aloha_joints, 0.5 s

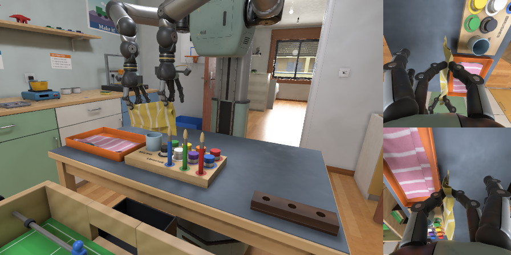R joints 95 36 -116 106 -66 -3 -30, 490 -180 148, 1 2 -100, -99 -15 -2, 0, tips 0 -9 146, 23 77 145, 0 8 148, -23 87 141. L joints 99 10 -112 101 -68 4 11, 463 3 186, 1 0 -100, 98 17 1, 0, tips 0 11 146, 23 -78 145, 0 -6 147, -23 -78 145. Torso joints 846. Base. Camera 1046 550 318, -77 -56 -29, -60 80 2
[1.721, 0.166, -1.963, 1.768, -1.183, 0.063, 0.190, 0.00, 0.000, 0.011, 0.146, 0.023, -0.078, 0.145, 0.000, -0.006, 0.147, -0.023, -0.078, 0.145, 1.655, 0.623, -2.021, 1.856, -1.146, -0.057, -0.517, 0.00, 0.000, -0.009, 0.146, 0.023, 0.077, 0.145, 0.000, 0.008, 0.148, -0.023, 0.087, 0.141, 0.846, 0.000, 0.000, 0.000]

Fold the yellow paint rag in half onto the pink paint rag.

[1.723, 0.178, -1.964, 1.779, -1.180, 0.060, 0.188, 0.00, 0.000, -0.009, 0.136, 0.023, -0.079, 0.145, 0.000, 0.020, 0.133, -0.023, -0.077, 0.145, 1.655, 0.614, -2.019, 1.857, -1.151, -0.058, -0.506, 0.00, 0.000, 0.008, 0.137, 0.023, 0.077, 0.146, 0.000, -0.020, 0.132, -0.023, 0.087, 0.141, 0.846, 0.019, -0.100, 0.000]
